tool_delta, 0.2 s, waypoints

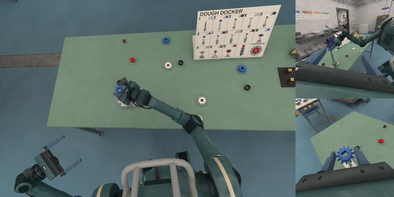R -262 844 330, -70 57 44, 53 1 85, 57. L -421 718 21, 80 8 60, 55 32 -77, 110. Base. Camera 1074, -12 94 31, 99 13 0

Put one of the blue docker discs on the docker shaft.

R486499510500500500490 L500500500 B500500500
